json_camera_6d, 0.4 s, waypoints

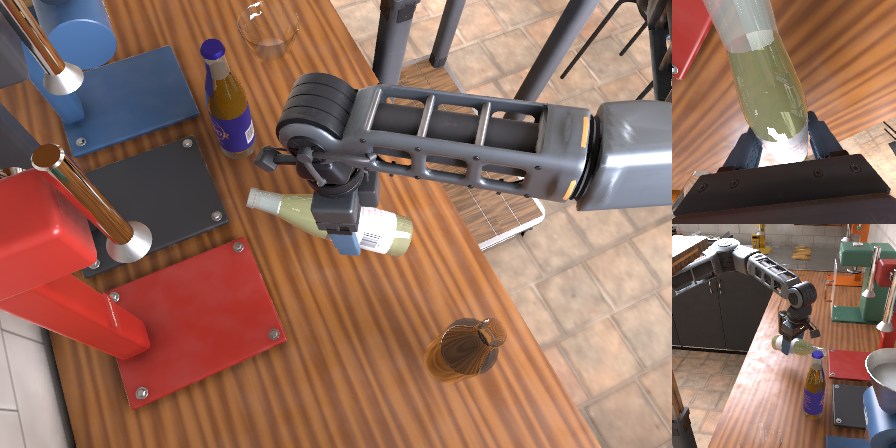R 22 1 685, 17 47 87, 14 -88 45, 60. Camera 706, 3 -40 -92
{"arm": {"position": [0.022, 0.001, 0.685], "rotation": [-0.974, -0.046, 0.221, 0.143, -0.883, 0.446], "gripper": 0.060}}

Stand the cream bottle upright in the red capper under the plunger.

{"arm": {"position": [-0.036, 0.016, 0.643], "rotation": [-0.971, -0.100, -0.216, -0.020, -0.870, 0.492], "gripper": 0.050}}
